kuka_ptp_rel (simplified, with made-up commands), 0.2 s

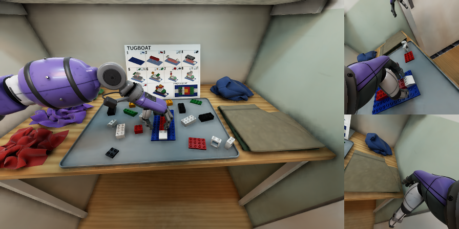R joints 132 78 -75 117 -106 83 -134, 513 -335 165, 0 0 -100, 99 -14 0, 96, tips 15 -12 123, 21 106 124, 4 106 125, -13 107 122. L joints 123 71 -86 118 102 -56 -19, 474 187 60, 0 -2 -100, -47 88 -2, 38, tips 15 -21 124, 24 -73 125, 7 -73 125, -10 -42 58. Torso joints 277. Base. Head 21 39. Camera 205 30 369, 72 27 -63, 35 -94 0

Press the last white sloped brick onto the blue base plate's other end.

R: PTP_REL {A1 -0.08, A2 -0.01, A3 -0.05, A4 -0.18, A5 0.00, A6 -0.13, A7 -0.13}
L: PTP_REL {A1 0.42, A2 6.52, A3 0.98, A4 2.55, A5 -4.77, A6 -0.07, A7 9.58}
L: GRIP(39.7)
L: SET_thumb({thumb_x 0.0, thumb_y -1.1, thumb_z 0.5})
L: SET_index({index_x 0.0, index_y 1.5, index_z 0.1})
L: SET_middle({middle_x -0.5, middle_y 0.9, middle_z 0.5})
L: SET_ring({ring_x 0.0, ring_y 0.7, ring_z 3.0})
